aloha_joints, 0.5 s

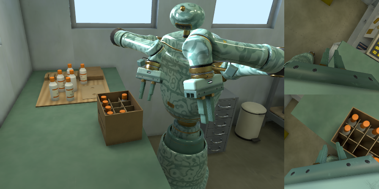R joints 117 -3 -90 99 -129 94 -135, 438 138 208, 38 24 -89, 52 -85 0, 29. L joints 156 64 -130 97 146 -138 164, 457 487 294, -1 35 -94, 100 0 -1, 16. Torso joints 260. Base. Camera 919 825 617, -51 -75 -43, -84 55 4
[2.723, 1.126, -2.268, 1.687, 2.543, -2.408, 2.859, 0.15, 2.034, -0.044, -1.568, 1.734, -2.243, 1.636, -2.352, 0.26, 0.260, 0.000, 0.000, 0.000]

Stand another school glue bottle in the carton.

[2.722, 1.125, -2.268, 1.687, 2.543, -2.407, 2.859, 0.15, 2.048, 0.084, -1.592, 1.828, -2.252, 1.659, -2.288, 0.29, 0.260, 0.000, 0.000, 0.000]
